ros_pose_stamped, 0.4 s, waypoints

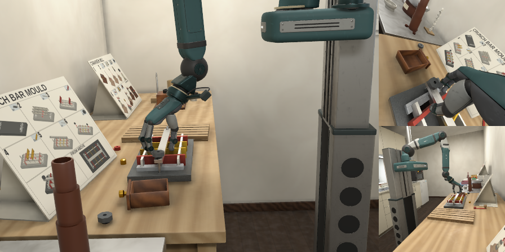R 430 259 81, 1 1 -100, 84 54 1, 40, tips 15 20 124, 23 75 125, 7 74 125. Base. Camera 183 1248 412, 16 -95 -26, -99 -15 -5
pose: {position: {x: 0.4298, y: 0.2587, z: 0.0805}, orientation: {x: 0.478, y: 0.879, z: 0.004, w: 0.002}}
gripper: {position: 0.0398}
thumb: {thumb_x: 0.0153, thumb_y: 0.0196, thumb_z: 0.1244}
index: {index_x: 0.0233, index_y: 0.0745, index_z: 0.1253}
middle: {middle_x: 0.0065, middle_y: 0.0744, middle_z: 0.1252}
base: {forward: 0.0000, left: 0.0000, turn_left: 0.000}

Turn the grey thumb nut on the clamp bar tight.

pose: {position: {x: 0.4443, y: 0.2727, z: 0.0804}, orientation: {x: 0.474, y: 0.881, z: -0.001, w: 0.001}}
gripper: {position: 0.0380}
thumb: {thumb_x: 0.0157, thumb_y: 0.0191, thumb_z: 0.1244}
index: {index_x: 0.0235, index_y: 0.0710, index_z: 0.1248}
middle: {middle_x: 0.0066, middle_y: 0.0744, middle_z: 0.1251}
